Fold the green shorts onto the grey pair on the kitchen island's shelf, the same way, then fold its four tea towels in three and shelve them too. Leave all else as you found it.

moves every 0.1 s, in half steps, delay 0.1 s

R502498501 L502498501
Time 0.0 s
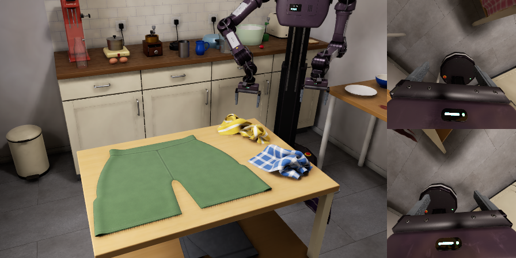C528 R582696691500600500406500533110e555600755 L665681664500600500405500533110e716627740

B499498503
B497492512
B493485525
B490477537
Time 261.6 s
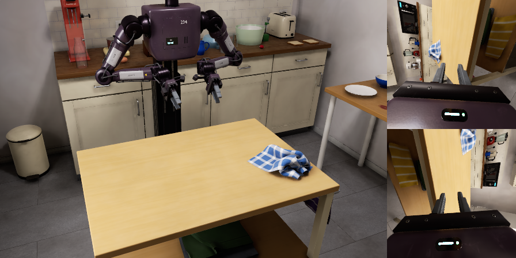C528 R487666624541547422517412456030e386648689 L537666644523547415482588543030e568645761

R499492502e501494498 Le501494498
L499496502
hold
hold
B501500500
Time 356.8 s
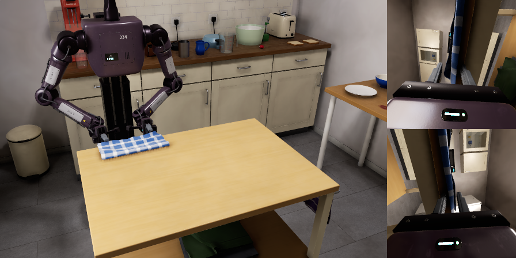C528 R407694580544481412493402517022e317665655 L455694599528481406507598482030e476672716

R500498500500500500489 L502498501500500500490
L502498501500500500490
R500498500 L500498500500500500497
hold
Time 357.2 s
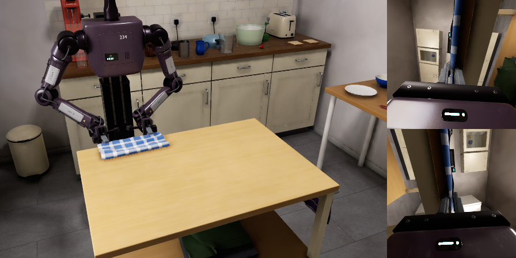C528 R407694579544481412493402517011e317665655 L455694598528481406507598482010e476671715

hold
R501498503498500499495 L501498503498500499495
R501498503498500499495 L501498503498500499495
R500498500
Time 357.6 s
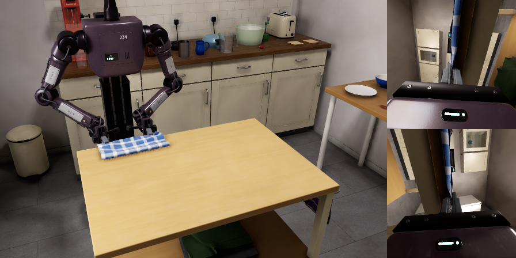C528 R407693579544481412492402518003e317665655 L455693598527481406507598482003e476672715

R500498500
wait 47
L500498500
hold
hold
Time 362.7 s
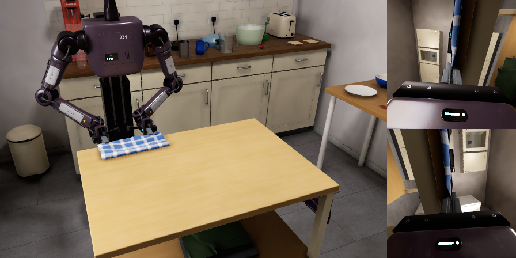C528 R407693579544481412492402518003e317665655 L455693598528481406507598482003e476672715

hold
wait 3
R500494504501500503500 L500496504502500501500
R499490506503500503500 L499492506504498502500
R498486510506500502500 L496486509506500502500
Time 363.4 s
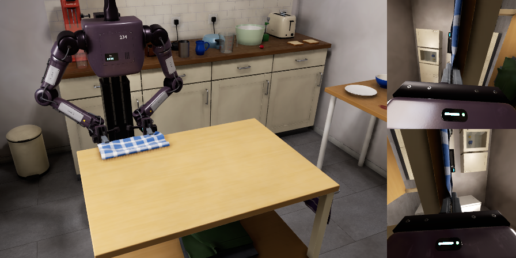C528 R407692580544482412494402517003e316664655 L455693599528482406507598483003e476671716

R495482511507500503500 L495480511507500503500
R497480512506500502500 L497480512506500502500
R497480512506500502500 L497480512506500502500
R498480510506500502500 L500480511506500502500
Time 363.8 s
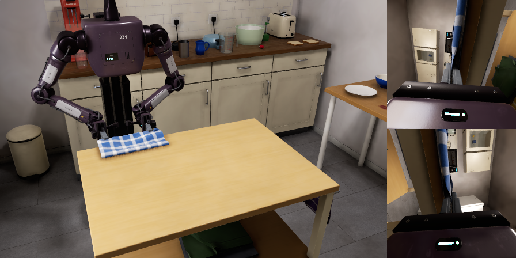C528 R406688582545488411496401511003e311662655 L454688601528488405504599489003e479670719

R498480510506500502500 L498480510506500502500
R498484510504500502500 L499484508
R499488508504500502500 L499488506502500501500
hold
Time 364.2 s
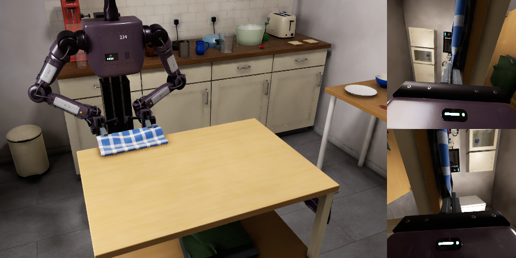C528 R406685583545492411497400508003e309660655 L454685602528491405503600492003e481669721

hold
L499498502
hold
R499496502 L500496504502500501500
R500490509502500501500 L500490509
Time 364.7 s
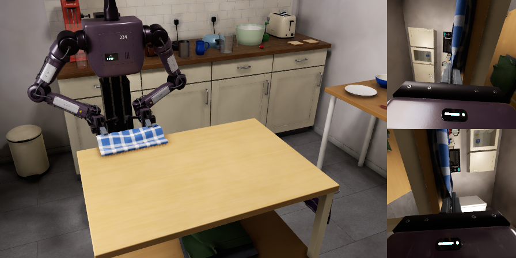C528 R406685583545492411497400508003e308660655 L454685602528492404503600492003e481669721

R501484518504502502500 L502484516504500502500
R501474527506502501500 L503476528507500503500
R503468534508500501500 L505468535509500504500
R505470539511500505500 L505468539511500505500
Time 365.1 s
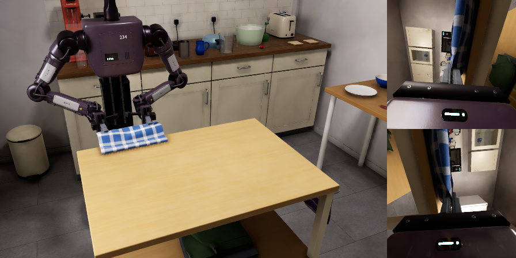C528 R406680589544497410498400503003e306658656 L454680607528497404501600497003e485666725

R508474543513500506500 L505474544513500506500
R510482548515500505500 L508482547515500506500
R510488548515500506500 L510488548515500506500
R509492539511500505500 L509492539514500504500
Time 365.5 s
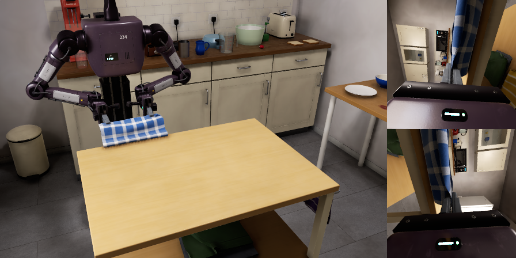C528 R408676597544507411502400493003e305658661 L455676616528508404497600507003e490661733

R506494527509500504500 L507494529509498504500
R503498514 L503498514
L500500504502500501500
R499498502
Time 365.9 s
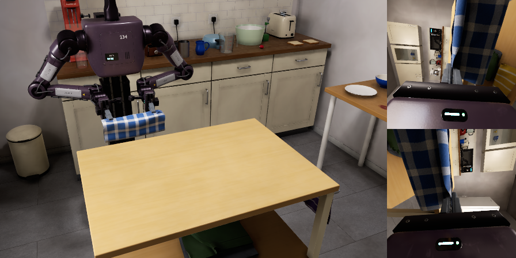C528 R409675602544514411505401487003e306658663 L457675621528515405494599514003e492659735

hold
L499498502
hold
R499500502
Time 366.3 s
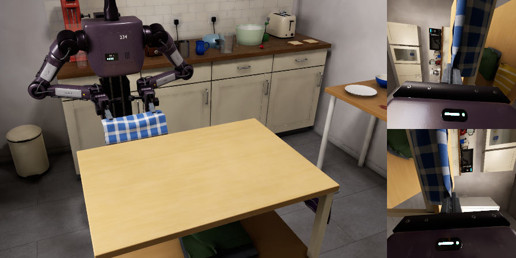C528 R409675602544513411505401488003e306658663 L457675621528515405495599514003e492659735

hold
hold
hold
hold
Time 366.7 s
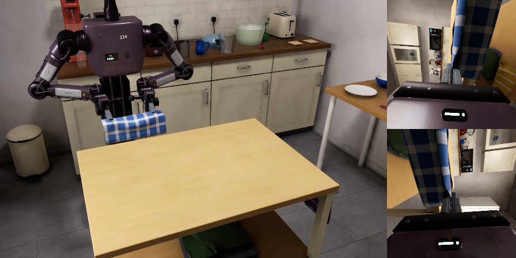C528 R409675602544513411505401488003e306658663 L457675621528515405495599514003e492659735

hold
hold
hold
hold
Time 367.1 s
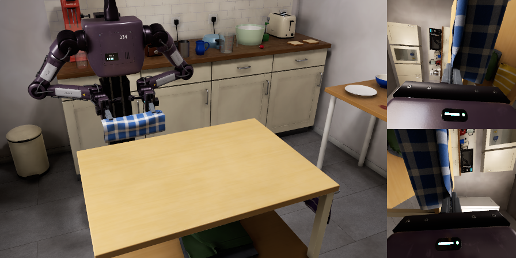C528 R409675602544513411505401488003e306658663 L457675621528515405495599514003e492659735

hold
hold
hold
hold
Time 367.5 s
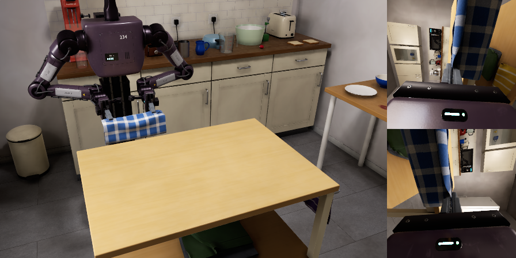C528 R409675602544513411505401488003e306658663 L457675621528515405495599514003e492659735

hold
hold
hold
hold
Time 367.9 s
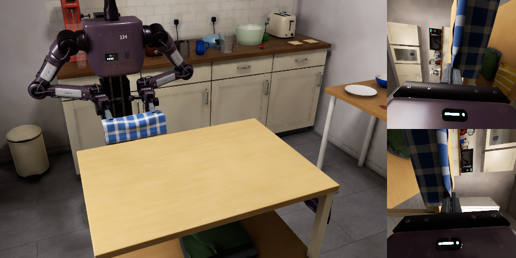C528 R409675602544513411505401488003e306658663 L457675621528515405495599514003e492659735

hold
hold
hold
hold
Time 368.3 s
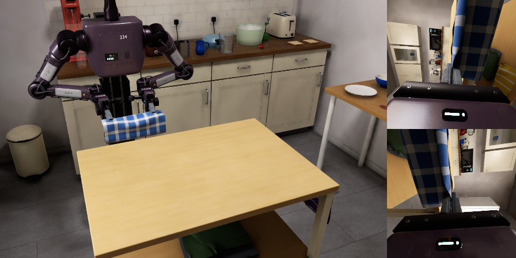C528 R409675602544513411505401488003e306658663 L457675621528515405495599514003e492659735

hold
hold
hold
hold
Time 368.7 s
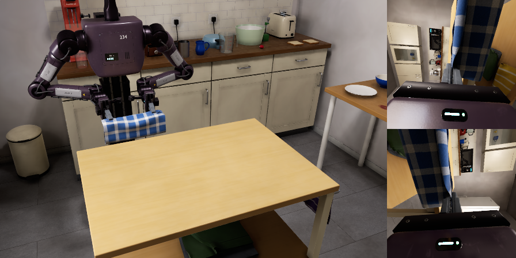C528 R409675602544513411505401488003e306658663 L457675621528515405495599514003e492659735

R499500502 L499500502
R499506502e500508496 L499504502e504508495
R499514502e500516496 L499512502e504516495
R499520502e501524498 L499522502e501524498
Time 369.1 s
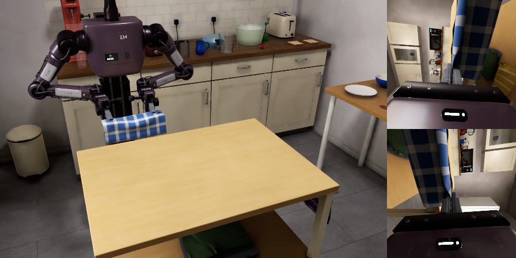C528 R409677602544513411505401488003e306660662 L457677621528514405495599513003e492661735

R499526502e500530500 L499530502e500530500
R499536502e500538500 L499536502e500536500
R499542502e502542501 L499542502e500540500
R500548500e502542501 L499548502e500542500
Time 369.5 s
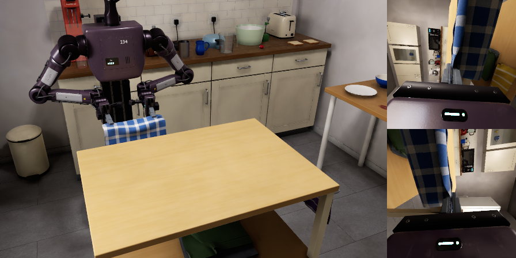C528 R409685602544513411505401488003e306668662 L457685621528515405495599514003e492668735

R499550502e502542501 L499548502e498542499
R499542502e500540500 L499542502e500540500
R499536502e500540500 L499538502e500540500
R499536502e500540500 L499538502e500540500
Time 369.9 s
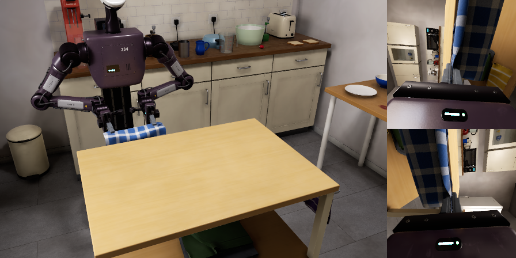C528 R409694602544513411505401488003e306677662 L457694621528514405495599513003e492678735

R499540502e500540500 L499538502e500540500
R499540502e500540500 L499540502e500540500
R499538502e500540500 L499538502e500540500
R499538502e500540500 L500538500e500540500
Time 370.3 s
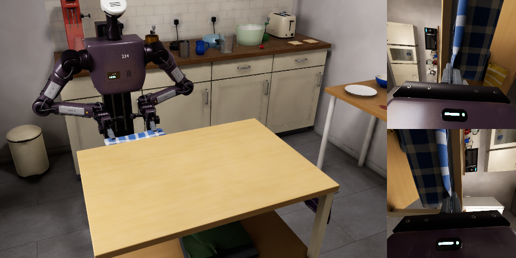C528 R409704602544513411505401488003e306686662 L457704621528514405495599514003e492687735

R499538502e500540500 L500538500e500540500
R500538500e500540500 L499538502e500540500
R500540500e500540500 L499540502e500540500
R499540502e500540500 L499540502e500540500
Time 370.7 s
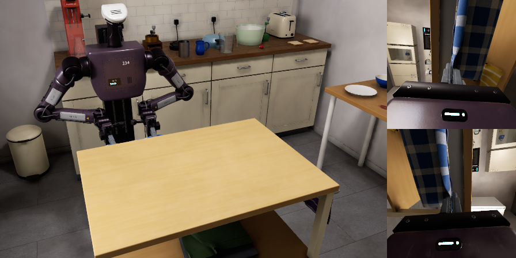C528 R409712602544513411505401488003e306695662 L457712621528515405495599514003e492695735

R499536502e500540500 L499536502e500540500
R499536502e500540500 L499536502e500540500
R499540502e500540500 L499540502e500540500
R499538502e500540500 L499538502e500540500
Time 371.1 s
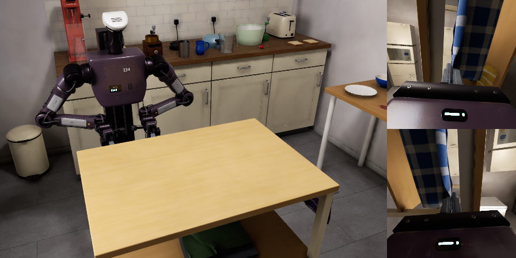C528 R409721602544513411505401488003e306704662 L457721621528515405495599514003e492704735

R499538502e500540500 L499538502e500540500
R499540502e500540500 L501540503e499540502
R499542502e500542500 L502542501e499540502
R500540500e500542500 L500540500e500542500
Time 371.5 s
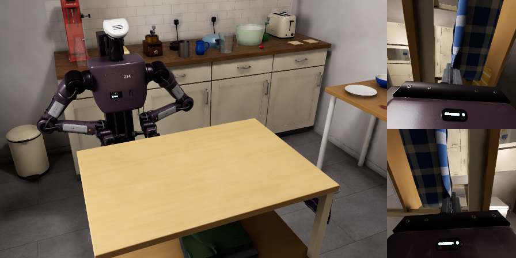C528 R409730602544513411505401488003e306713662 L457730621528515405495599514003e492713735

R500536500e500542500 L499538502e501542498
R499538502e500542500 L499538502e500542500
R499542502e500542500 L499540502e500542500
R499542502e500542500 L499542502e500542500
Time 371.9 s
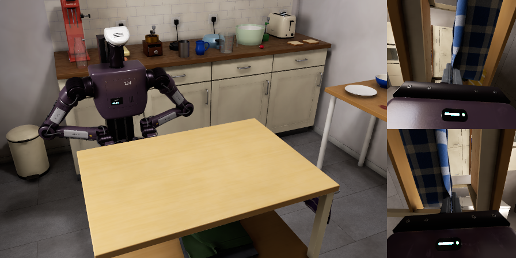C528 R409741602544513411505401488003e306722662 L457740621528515405495599514003e492723735

R499540502e500542500 L499540502e500542500
R499540502e500542500 L500540500e500542500
R500536500e500542500 L500536500e500540500
R500528500e500540500 L499528502e500540500
